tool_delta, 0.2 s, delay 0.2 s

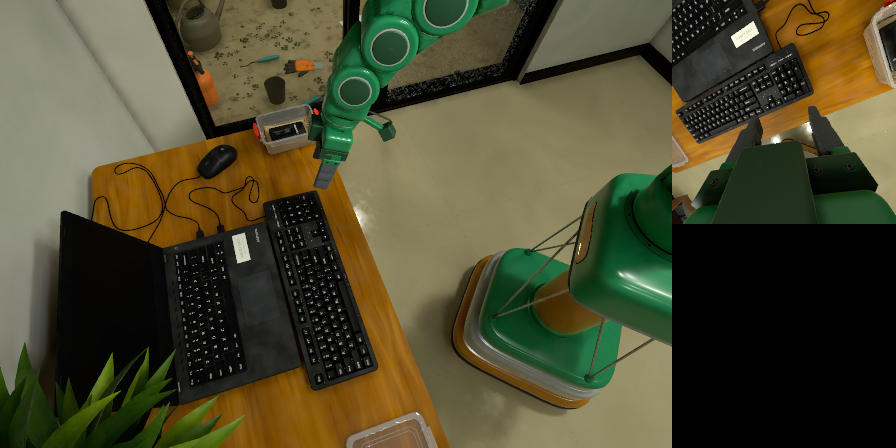R -28 618 456, -27 95 -13, -5 12 99, 67. Camera 1545, 0 88 47, 100 0 0

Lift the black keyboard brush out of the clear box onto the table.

R531590519503507487495
